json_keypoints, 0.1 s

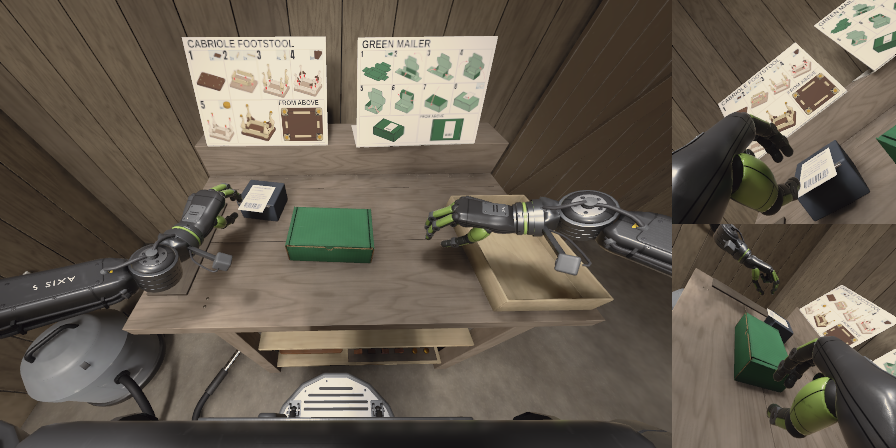R 403 -229 1007, 17 39 -91, 36 83 43, 26, tips 15 26 124, 24 68 126, 6 67 125, -10 40 66, -22 39 59. L 502 256 1003, 71 -11 -70, -69 12 -72, 26, tips 16 -29 123, 23 -69 125, 6 -70 124, -10 -40 65, -22 -39 59. Base. Head 0 49. Camera 99 0 1402, 66 0 -75, 0 -100 0
{"right": {"points": [382.6, -275.8, 1115.9, 395.0, -248.4, 997.4, 411.8, -209.9, 1017.2], "thumb": [14.6, 26.2, 124.5], "index": [24.2, 67.8, 125.7], "middle": [5.9, 67.5, 124.8], "ring": [-10.1, 40.0, 66.2], "little": [-21.6, 39.3, 59.4]}, "left": {"points": [417.4, 268.6, 1086.9, 486.7, 258.4, 986.8, 518.1, 252.8, 1019.5], "thumb": [15.5, -28.8, 122.8], "index": [23.1, -68.9, 124.8], "middle": [5.8, -70.0, 124.2], "ring": [-9.8, -40.5, 64.9], "little": [-21.6, -39.0, 58.8]}, "base": [0.0, 0.0, 0.000], "head": [-0.001, 0.851]}

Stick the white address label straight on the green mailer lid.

{"right": {"points": [382.6, -276.0, 1115.8, 395.0, -248.5, 997.3, 411.7, -210.1, 1017.1], "thumb": [14.6, 25.8, 124.3], "index": [24.5, 68.4, 125.7], "middle": [6.2, 68.0, 124.7], "ring": [-10.1, 40.1, 66.0], "little": [-21.5, 39.6, 59.1]}, "left": {"points": [442.0, 264.5, 1059.0, 510.0, 254.4, 957.6, 544.0, 248.3, 993.0], "thumb": [14.5, -20.8, 124.8], "index": [24.1, -71.9, 125.8], "middle": [5.8, -72.0, 125.2], "ring": [-9.8, -40.4, 65.9], "little": [-21.6, -39.1, 59.8]}, "head": [0.000, 0.848]}
